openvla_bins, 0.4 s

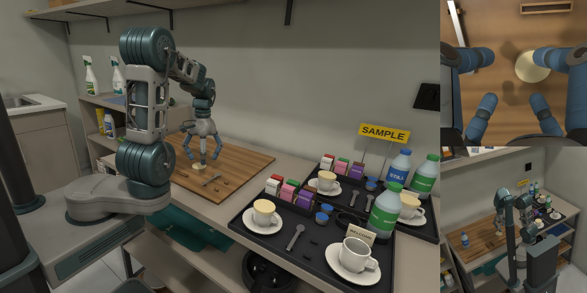R -67 37 884, -2 92 39, -8 -39 92, 67, tips 0 -43 158, 43 0 157, 0 43 157, -44 0 158. Base. Camera 1319, 3 -92 -39

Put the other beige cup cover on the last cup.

115 136 152 128 128 128 107 128 128 128 128 128 128 128 128 128 128 128 128 128 128 128
